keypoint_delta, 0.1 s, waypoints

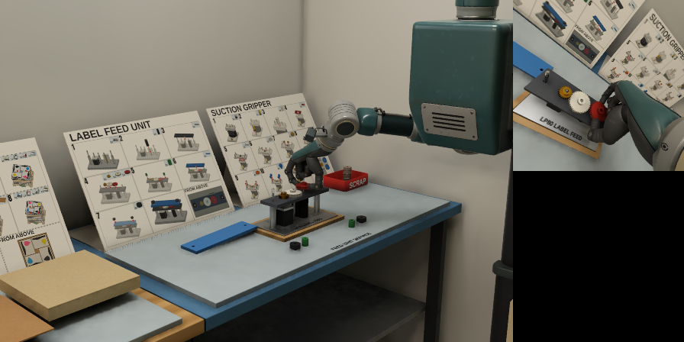R 121 499 1681, -1 100 1, -72 -1 69, 21, tips 17 22 106, 17 71 108, 6 45 63, -10 42 56, -22 41 51. Base. Camera 597, 0 26 97, 100 0 0

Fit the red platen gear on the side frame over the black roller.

R500511500489500509510500490t500505499i501493498m500500500r501500500l501499501 B500499500
